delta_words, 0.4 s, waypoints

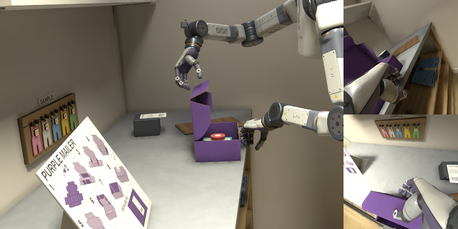R 53 271 1635, 32 67 -68, -86 50 9, 47, tips 15 16 124, 21 78 125, 4 78 125, -12 78 122, -27 80 110. L 267 524 1601, -18 94 29, 50 34 -79, 21, tips 15 -29 125, 21 -65 125, 4 -65 125, -12 -65 121, -27 -67 109. Base. Camera 1335, -2 23 97, 100 8 0

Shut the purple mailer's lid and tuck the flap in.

R right 17 down 44 away 2 tipaway 1 cw 1 tipleft 8 close 1t500500500m500499500r500500500l500500500 L left 6 away 1 cw 1 close 1t500500499i500500500m500500499r500500500l500499500
